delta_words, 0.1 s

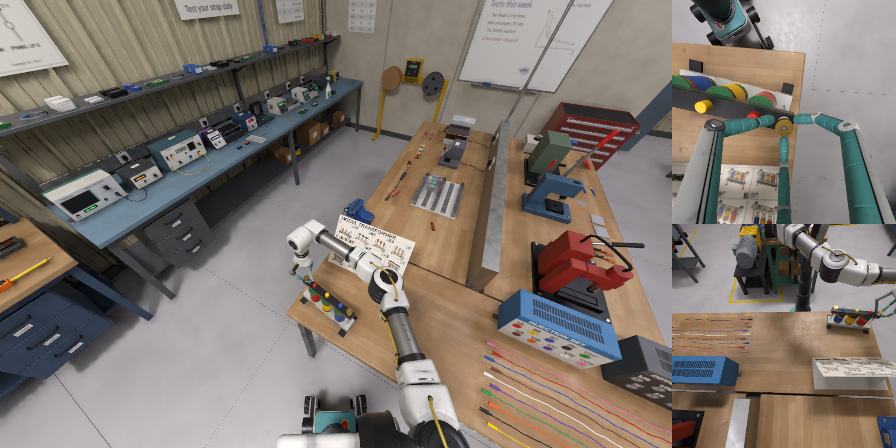R -142 960 546, 0 100 0, -57 0 82, 33, tips 0 -23 199, 20 11 199, -20 12 199. Base. Camera 1136, 0 73 68, 100 0 0

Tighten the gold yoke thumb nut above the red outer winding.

R right 0 tipaway 0 close 16t500509500i491495500m509495500 B500500500
